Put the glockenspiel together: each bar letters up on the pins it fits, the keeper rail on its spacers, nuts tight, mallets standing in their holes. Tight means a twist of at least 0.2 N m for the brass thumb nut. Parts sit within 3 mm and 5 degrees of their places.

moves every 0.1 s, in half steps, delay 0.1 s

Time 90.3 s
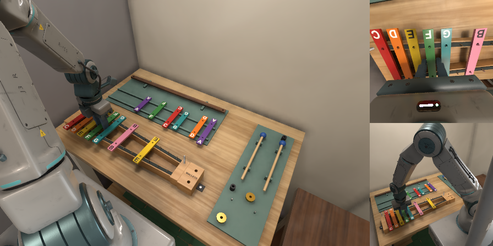C547 R425642380500600500585500447024e425514326

R537458501
R569462498500500500504
R602480497
R620494498500498500500
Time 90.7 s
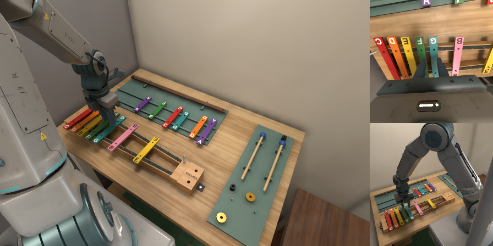C547 R435634380499600500585501447028e430509322

R627500499
R626500500
R626500500500498500500e548506522
R627500499
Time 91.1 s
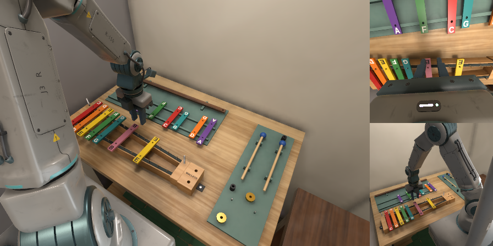C547 R463634380499600500585501448028e443508325

R626500497
R626500497500498500500
R627500499
R625502499
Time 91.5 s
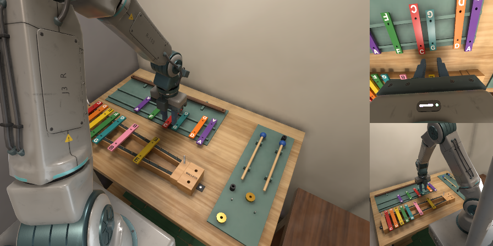C547 R490634380499600500586501449028e455511330

R623500500501498499500
R613504500
R593518498
R564530498
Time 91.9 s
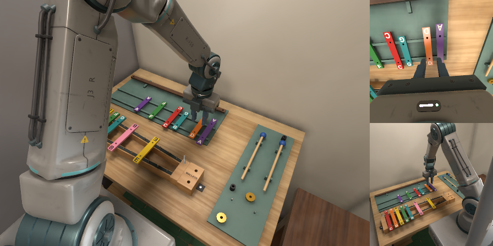C547 R515635380499600500587501450028e468515334

R530530500
R507524501
R500514500
hold
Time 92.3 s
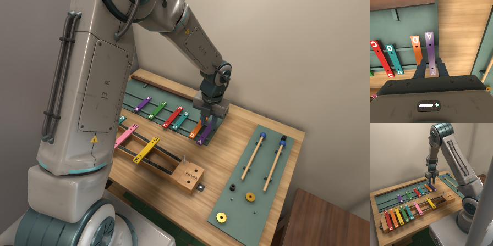C547 R521640380500600500587500450028e475520338

hold
R499500499
hold
hold
R500510500
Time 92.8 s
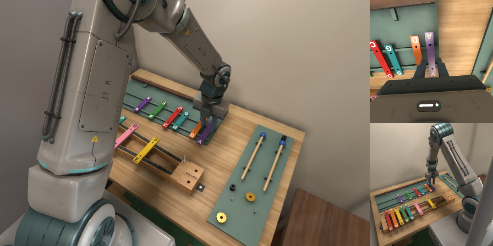C547 R521641380500600500587500450028e475520338

R499522499
R499534499
R500538500
R500528500
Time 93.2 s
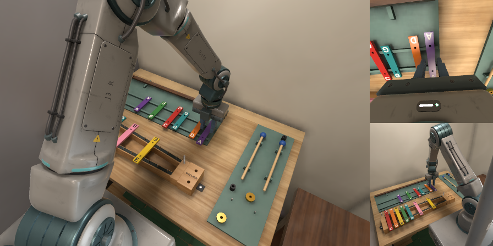C547 R521645380500600500587500450028e476522340

R501510499500500500485
hold
R500500500
hold
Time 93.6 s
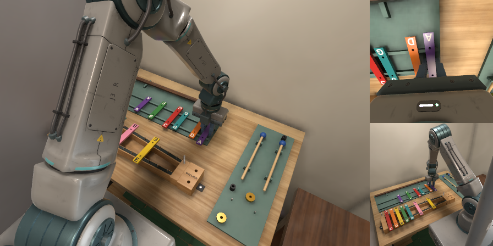C547 R521649379500600500587500450020e477524342

R500498500
R500488500
R500474500
R497450500e475476483
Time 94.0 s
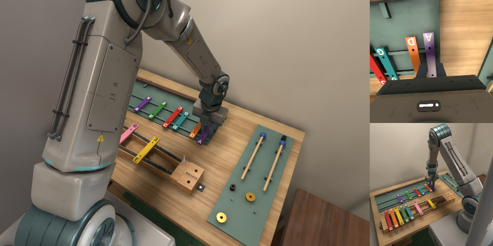C547 R521648379500600500587500450020e477524341

R487434499
R450442496
R415462490
R392480489499502499500
